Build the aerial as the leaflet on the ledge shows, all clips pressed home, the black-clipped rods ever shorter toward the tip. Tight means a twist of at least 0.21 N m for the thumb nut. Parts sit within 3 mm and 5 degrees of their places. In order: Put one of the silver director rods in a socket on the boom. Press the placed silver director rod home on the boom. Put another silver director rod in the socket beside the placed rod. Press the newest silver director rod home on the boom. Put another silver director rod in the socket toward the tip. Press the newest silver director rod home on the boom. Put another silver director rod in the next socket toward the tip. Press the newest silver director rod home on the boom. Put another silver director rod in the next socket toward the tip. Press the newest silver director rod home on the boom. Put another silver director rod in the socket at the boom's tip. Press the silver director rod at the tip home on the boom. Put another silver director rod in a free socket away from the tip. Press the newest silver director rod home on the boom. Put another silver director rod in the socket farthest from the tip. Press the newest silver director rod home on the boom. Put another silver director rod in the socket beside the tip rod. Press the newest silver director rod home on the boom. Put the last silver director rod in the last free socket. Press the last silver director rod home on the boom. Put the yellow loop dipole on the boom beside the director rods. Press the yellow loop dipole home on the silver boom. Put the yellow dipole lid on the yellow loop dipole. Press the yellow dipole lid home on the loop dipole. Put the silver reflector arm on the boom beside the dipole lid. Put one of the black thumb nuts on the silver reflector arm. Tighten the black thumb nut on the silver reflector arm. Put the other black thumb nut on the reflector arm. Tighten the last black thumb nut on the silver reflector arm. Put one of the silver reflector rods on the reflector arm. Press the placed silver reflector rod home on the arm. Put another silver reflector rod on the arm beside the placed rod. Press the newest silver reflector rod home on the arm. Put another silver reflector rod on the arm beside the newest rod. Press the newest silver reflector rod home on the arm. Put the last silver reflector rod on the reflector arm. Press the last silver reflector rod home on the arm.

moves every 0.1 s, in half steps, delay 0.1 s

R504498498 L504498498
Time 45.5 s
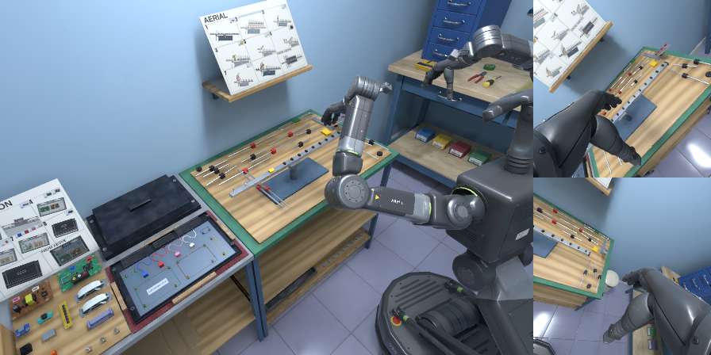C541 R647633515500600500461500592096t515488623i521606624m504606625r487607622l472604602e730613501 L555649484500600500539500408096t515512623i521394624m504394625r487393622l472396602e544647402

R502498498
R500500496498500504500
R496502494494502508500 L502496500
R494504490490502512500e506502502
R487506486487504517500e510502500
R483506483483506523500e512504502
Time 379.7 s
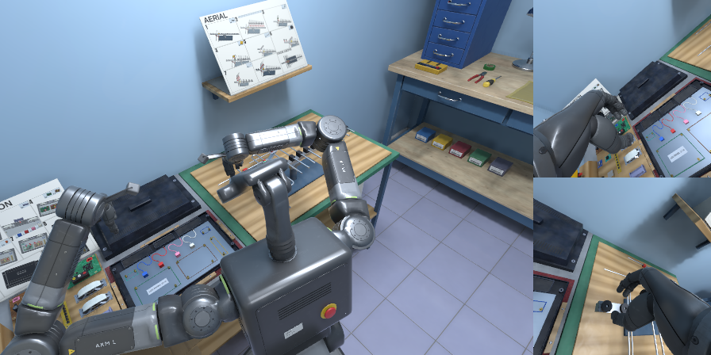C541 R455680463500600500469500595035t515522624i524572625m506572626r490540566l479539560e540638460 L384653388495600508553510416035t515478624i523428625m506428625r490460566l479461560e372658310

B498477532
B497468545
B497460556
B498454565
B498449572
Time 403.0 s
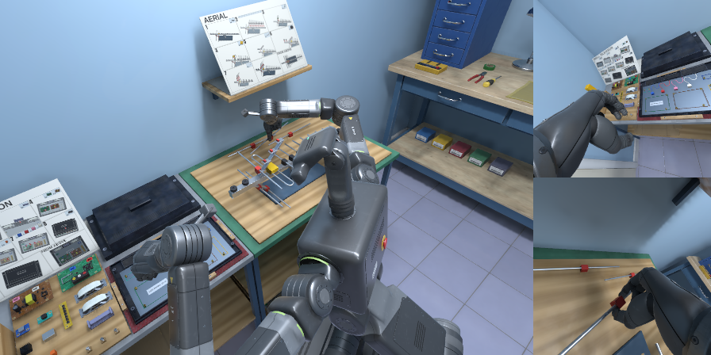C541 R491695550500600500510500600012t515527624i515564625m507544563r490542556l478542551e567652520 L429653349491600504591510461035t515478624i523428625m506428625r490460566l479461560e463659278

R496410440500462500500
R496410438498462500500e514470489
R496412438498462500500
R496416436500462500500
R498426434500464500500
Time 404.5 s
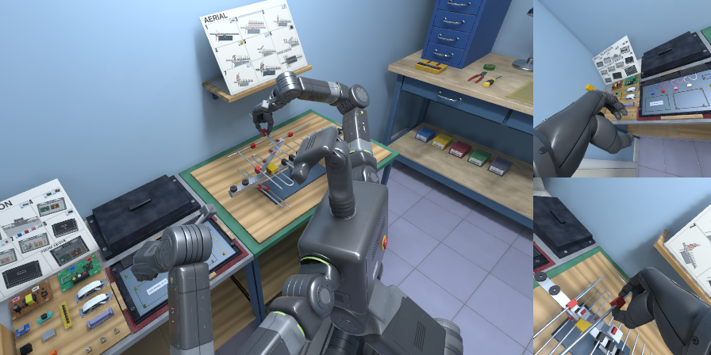C541 R486657494500600501417500556012t515527624i515564625m507545562r489543555l478542551e571640515 L429653349491600504591510461035t515478624i523428625m506428625r490460566l479461560e464658278

R497554462498470500500e510520508
R497556470498476500500
R499550480500482500500t502514496
R500542488500488500500
R500530494500494500500
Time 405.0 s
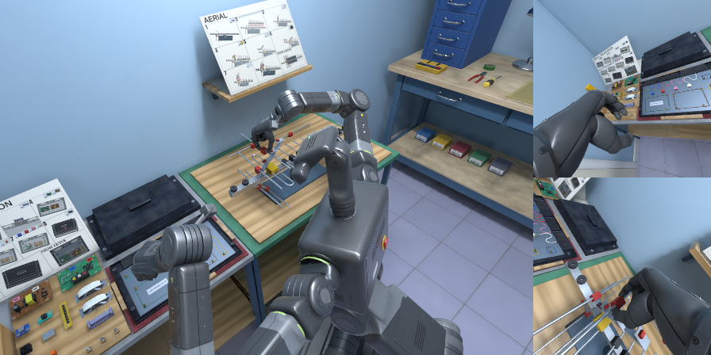C541 R485670487500600501408500539012t515527624i515564625m507545562r489543555l478542551e572644517 L429653349491600504591510461035t515478624i523428625m506428625r490460566l479461560e464658278

R500518498
R502508500
R502502500
hold
R500500500
hold
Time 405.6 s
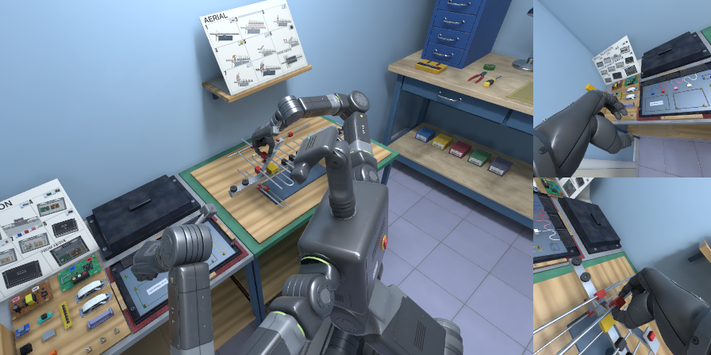C541 R485674487500600500407500538012t515527624i515564625m507545562r489543555l478542551e573647518 L429653349491600504591510461035t515478624i523428625m506428625r490460566l479461560e464658278

hold
R504498500502498504500
R504500498506498508500
R504502498
R502506500
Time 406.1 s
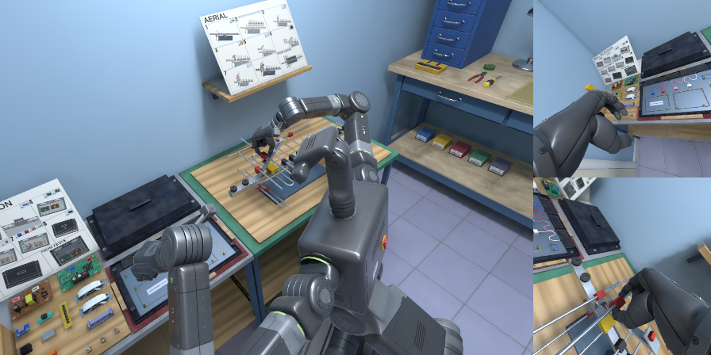C541 R485674487498600502407497537012t515527624i515564625m507545562r489543555l478542551e574647518 L429653349491600504591510461035t515478624i523428625m506428625r490460566l479461560e464658278

R502508502
R502510500
R502508500
R502508500500500502500
R500506500
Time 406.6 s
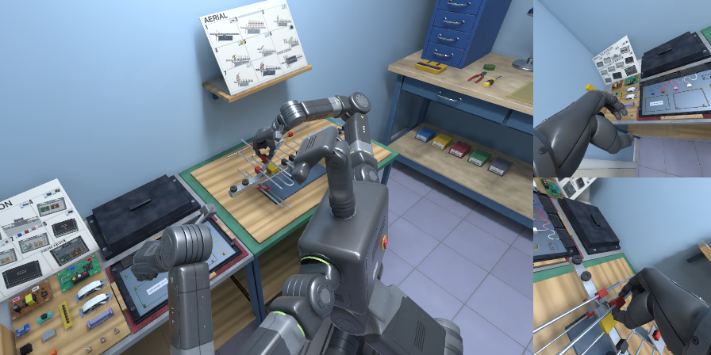C541 R485677487497600503407496537012t515527624i515564625m507545562r489543555l478542551e574648518 L429653349491600504591510461035t515478624i523428625m506428625r490460566l479461560e464658278

R500504500
R502504500
hold
hold
hold
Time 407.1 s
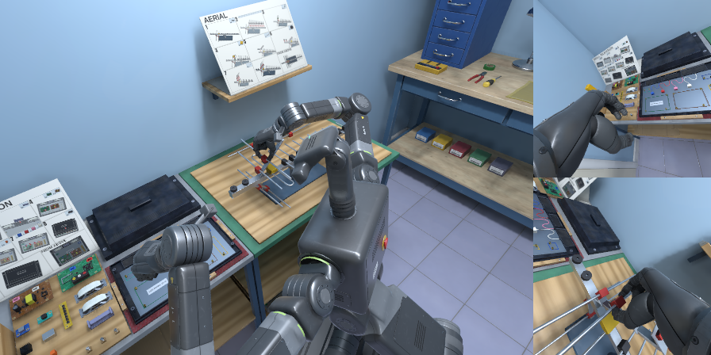C541 R485678487496600503407495537012t515527624i515564625m507545562r489543555l478542551e575649518 L429653349491600504591510461035t515478624i523428625m506428625r490460566l479461560e464658278

R500502500t501507499i501493499
R500504500t500501500i500499500
R500500500t500499500i500501500
R502494500t500499500
R502486500t500498500i500502500
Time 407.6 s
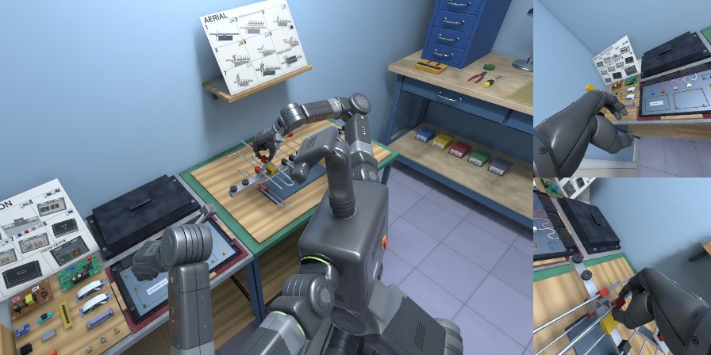C541 R485679487496600503407495537014t515526624i515565626m507545562r489543555l478542551e575650518 L429653349491600504591510461035t515478624i523428625m506428625r490460566l479461560e464658278

R502480500t500497500i500502500
R498478500t500494500i500507500m500499504r500499504l500499503
R494482502500500498500t500499500i500502500m500499506
R488488506498500496500t500501500i500501500m499500507r500498507l501498506e490486496
R480496511496500496500m499500506r500499504l501500503e488490498
